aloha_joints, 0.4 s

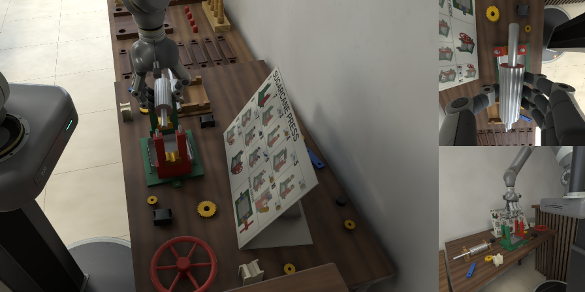R joints -2 25 53 131 -45 44 -124, 316 302 246, 1 1 -100, -98 -22 -1, 38, tips 0 -34 175, 30 27 178, 0 28 178, -30 28 178. Torso joints 883. Base. Camera 532 -427 845, -6 68 -73, 100 9 0
[-0.040, 0.432, 0.925, 2.284, -0.783, 0.768, -2.164, 0.25, 0.000, -0.034, 0.175, 0.030, 0.027, 0.178, 0.000, 0.028, 0.178, -0.030, 0.028, 0.178, 0.883, 0.000, 0.000, 0.000]

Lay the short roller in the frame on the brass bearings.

[-0.050, 0.477, 0.905, 2.300, -0.844, 0.740, -2.228, 0.15, 0.000, -0.005, 0.165, 0.030, 0.011, 0.173, 0.000, 0.012, 0.173, -0.030, 0.013, 0.173, 0.884, 0.000, 0.000, 0.000]
